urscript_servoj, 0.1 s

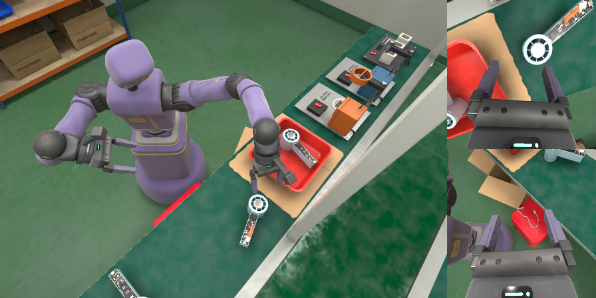R joints 111 13 -37 77 -71 92 -24, 414 54 196, -12 84 -53, 99 14 0, 68. L joints -2 126 23 66 -62 76 10, 460 423 109, 40 12 -91, 30 -95 1, 68. Torso joints 64. Camera 753 273 778, -53 4 -85, 3 100 2
servoj([1.9366, 0.2315, -0.6414, 1.3397, -1.2362, 1.5975, -0.4129]) # right
rq_move(1) # right
servoj([-0.0395, 2.1937, 0.3945, 1.1542, -1.0904, 1.3300, 0.1815]) # left
rq_move(0) # left
set_torso([0.064])

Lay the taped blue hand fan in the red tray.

servoj([-0.1707, 2.2448, 0.4726, 1.0645, -1.0181, 1.2896, 0.0604]) # left
